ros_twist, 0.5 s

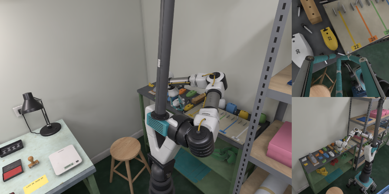R 453 245 19, 24 -24 -94, -81 -58 -6, 12, tips 0 -25 199, 6 1 198, -4 -4 197. Base. Camera -438 -535 813, 51 70 -49, 77 -63 -9

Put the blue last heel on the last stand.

twist: {linear: {x: -0.179, y: -0.041, z: 0.125}, angular: {x: 0.41, y: 0.12, z: -0.99}}
gripper: {position: 0.010}
thumb: {thumb_x: 0.000, thumb_y: 0.000, thumb_z: 0.000}
index: {index_x: 0.000, index_y: 0.000, index_z: 0.000}
middle: {middle_x: 0.000, middle_y: 0.000, middle_z: 0.000}
cmd_vel: {linear: {x: 0.000, y: 0.000}, angular: {z: 0.000}}
